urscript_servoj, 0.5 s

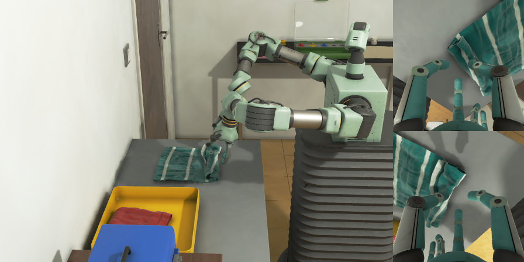R joints 110 23 -118 109 -115 77 67, 512 -94 893, 24 -2 -97, -97 7 -24, 42, tips 0 -29 146, 25 15 146, -25 14 146. L joints 103 24 -108 104 -120 85 53, 526 78 894, 23 -2 -97, 97 -7 23, 42, tips 0 29 147, 24 -14 147, -25 -15 147. Torso joints 300. Base. Camera 445 1838 1891, 9 -89 -45, -100 -8 -2
servoj([1.9214, 0.4057, -2.0525, 1.9021, -2.0100, 1.3488, 1.1767]) # right
rq_move(180) # right
set_thumb([0.000, -0.029, 0.146]) # right
set_index([0.025, 0.015, 0.146]) # right
set_middle([-0.025, 0.014, 0.146]) # right
servoj([1.7992, 0.4172, -1.8836, 1.8210, -2.0861, 1.4859, 0.9186]) # left
rq_move(180) # left
set_thumb([0.000, 0.029, 0.147]) # left
set_index([0.024, -0.014, 0.147]) # left
set_middle([-0.025, -0.015, 0.147]) # left
set_torso([0.300])
set_base([0.000, 0.000, 0.0000])

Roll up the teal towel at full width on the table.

servoj([1.8544, 0.3669, -2.0637, 1.7994, -2.0221, 1.3090, 1.1299]) # right
rq_move(179) # right
set_index([0.025, 0.015, 0.147]) # right
set_middle([-0.026, 0.015, 0.147]) # right
servoj([1.7501, 0.3296, -1.8895, 1.5594, -1.9261, 1.5170, 0.6473]) # left
rq_move(216) # left
set_thumb([0.000, 0.019, 0.144]) # left
set_index([0.012, -0.007, 0.143]) # left
set_middle([-0.013, -0.007, 0.143]) # left
set_base([0.000, 0.000, 0.0001])
